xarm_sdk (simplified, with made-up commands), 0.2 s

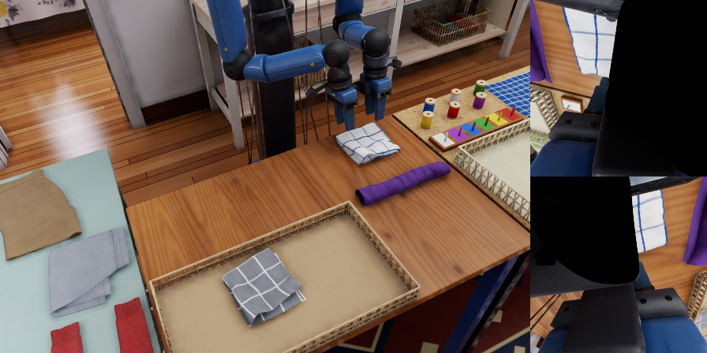R 345 35 83, 16 10 -98, 99 0 16, 40. L 345 139 83, 16 0 -99, -99 0 -16, 38. Base. Camera 1209 -550 872, -68 24 -70, 40 91 -7
right.set_servo_cartesian([344.5, 34.6, 82.9, 170.7, -5.8, 90.8])
right.set_gripper_position(364)
left.set_servo_cartesian([345.0, 138.6, 83.1, -171.0, 0.2, -89.9])
left.set_gripper_position(347)
base.move(0.0, 0.0, 0.0)

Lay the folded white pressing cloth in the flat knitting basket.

right.set_servo_cartesian([328.3, 36.0, 63.0, 171.9, -5.9, 90.7])
right.set_gripper_position(369)
left.set_servo_cartesian([328.2, 139.7, 63.2, -171.8, -0.1, -89.9])
base.move(0.0, 0.1, 0.0)
